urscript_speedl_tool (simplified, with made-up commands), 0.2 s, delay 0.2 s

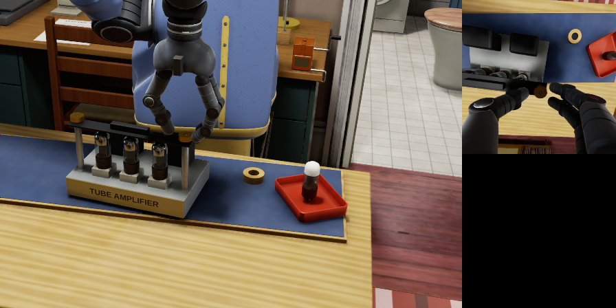R -62 529 1042, 1 100 0, 98 -1 -20, 37, tips 0 -31 177, 15 29 178, -15 28 178. Camera 725, 2 49 87, 100 -5 0

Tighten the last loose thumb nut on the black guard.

speedl(in_tool([-0.002, 0.003, -0.141, 0.00, 0.00, 0.00]), a=5)
rq_move(172)
set_thumb([0.000, 0.000, 0.000])
set_index([0.000, 0.000, 0.000])
set_middle([0.000, 0.000, 0.000])
